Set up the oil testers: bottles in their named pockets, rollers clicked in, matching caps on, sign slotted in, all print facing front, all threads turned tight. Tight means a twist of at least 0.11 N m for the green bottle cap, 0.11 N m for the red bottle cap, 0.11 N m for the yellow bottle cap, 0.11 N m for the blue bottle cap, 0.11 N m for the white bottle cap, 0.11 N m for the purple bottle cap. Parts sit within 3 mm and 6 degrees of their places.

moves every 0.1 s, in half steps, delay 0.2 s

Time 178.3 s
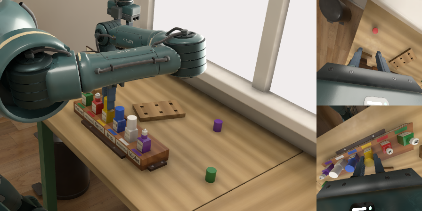C530 R474655519501600500462500593025e520588459 L477638604499600501578501438040e403580595

R497502501501614503500e498492499
R497500501501616503500
R497500501501616503500
R497500501502614501500
R497500501502614501500
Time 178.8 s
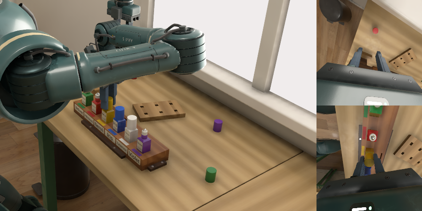C530 R474655518501600500559499581025e519586460 L477639604499600501578501438040e403580595

R498500504502614501500
R498500504503614503500
R498500504504616502500
R498500504502616501500e501492498
R498500504502614501500
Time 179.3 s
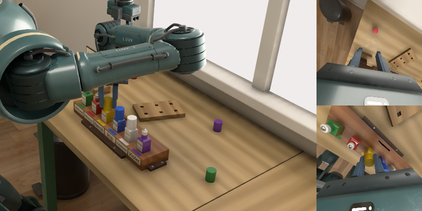C530 R474655518501600500600499492025e519586460 L477638604499600501578501438040e403580595

R498500504502614501500
R499500502502616501500
R499500502502616501500e498490499
R499500502502616501500
R499500502502614501500
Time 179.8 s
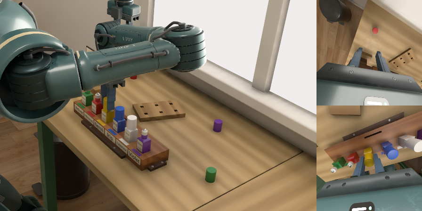C530 R474655518500600500545500411025e519585460 L477639604499600501578501438040e403580595

R501500503502614501500
R501500503500608500510
R499500502500568500508
R500500500500528500500
hold
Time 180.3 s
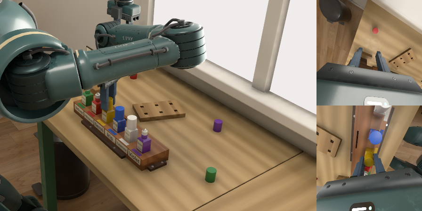C530 R474655519500600501451501413031e519583460 L477638604499600501578501438040e403580595

hold
hold
R500500500500454500500
R502500501500410500500
R502500501500388500500e500500500
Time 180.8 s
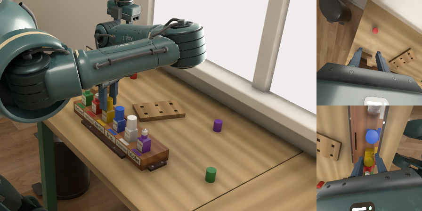C530 R474656519500600501449501414033e519583460 L477639604499600501578501438040e403580595

R500500500501386498500
R500500500501386498500
R500500500500384500500
R500500500500384500500
R500500500500384500500
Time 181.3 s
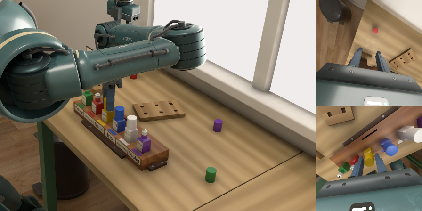C530 R474656519501600501544500410033e519584460 L477638604499600501578501438040e403580595

R500500500500384500500e500502500
R500500500500386500500
R500500500500388500500
R500500500500386500500
R500500500500384500500
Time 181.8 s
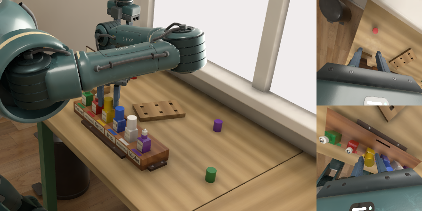C530 R474655519500600500600500491033e519585460 L477639604499600501578501438040e403580595

R500500500502384501500e502502496
R500500500502386501500
R502500501501384498500
R500500500501386498500
R500500500500386500500
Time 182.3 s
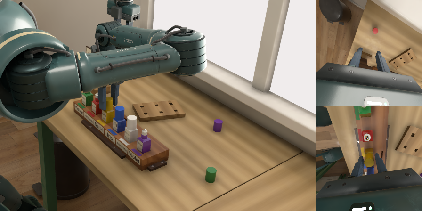C530 R474655519500600501560499580033e519587459 L477638604499600501578501438040e403580595

R500500500500386500500e501498498
R500500500500384500500
R500500500501386498500
R500500500501386498500
R500500500500384500500
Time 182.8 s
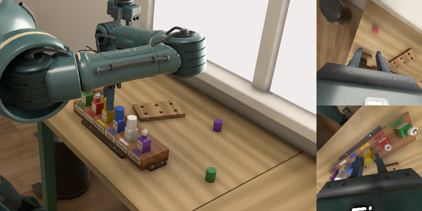C530 R474655519500600501463499593033e519588459 L477639604499600501578501438040e403580595

R500500500500392500467
R500500500500432500500
R500500500500472500500
hold
R500500500500508500500
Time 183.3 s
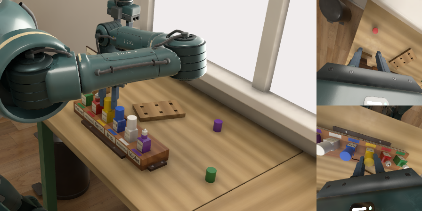C530 R474655519500600501407500536025e520589459 L477638604499600501578501438040e403580595

R500500500500546500500e496490505
R500500500500586500500
R500500500500610500500
R500500500500614500500
R500500500500614500500
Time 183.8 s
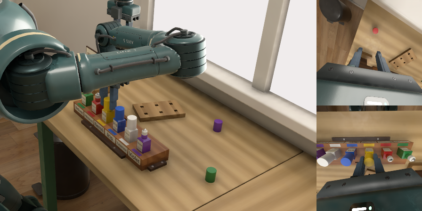C530 R474655519500600501428500570025e520588459 L477639604499600501578501438040e403580595

R499500502499614502500
R499500502501614503500e501496498
R497500501502614501500
R497500501502614501500
R497500501502616501500e501496498
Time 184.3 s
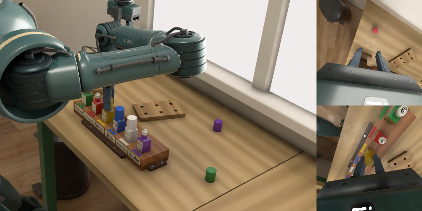C530 R474656518501600500522500598025e519588459 L477638604499600501578501438040e403580595

R499500502501616503500
R499500502501614503500
R499500502502616501500e497492501
R499500502502616501500
R499500502502614501500
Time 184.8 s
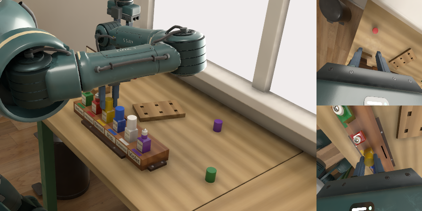C530 R474656518500600500595500532025e519587460 L477639604499600501578501438040e403580595

R499500502502616501500
R499500502502616501500
R501500503502614501500e497490501
R501500503502614501500
R501500503500616500500
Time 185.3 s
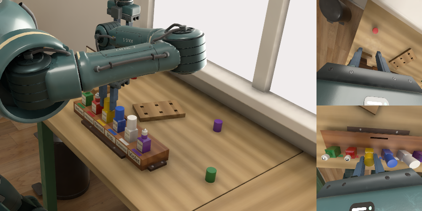C530 R474656518500600500576500436025e519586460 L477638604499600501578501438040e403580595

R501500503500616500500
R501500503501616498500
R501500503501616498500
R499500502502610501500
R497500503502572501500
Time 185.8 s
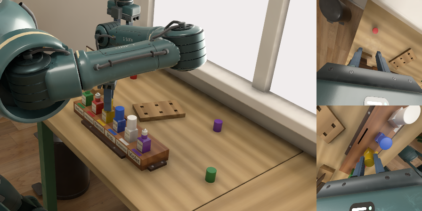C530 R474656518501600500486500401026e519584460 L477639604499600501578501438040e403580595

R498502504502532501512
hold
hold
R500500500
hold
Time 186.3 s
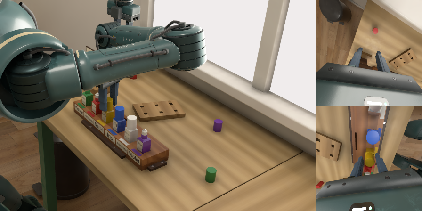C530 R474656519500600501447501415038e519584460 L477639604499600501578501438040e403580595

hold
R500480500e496480500
R504460500500496500500e496472494
R521450503500470500500
R541454505498438499506
R559468506498412499500
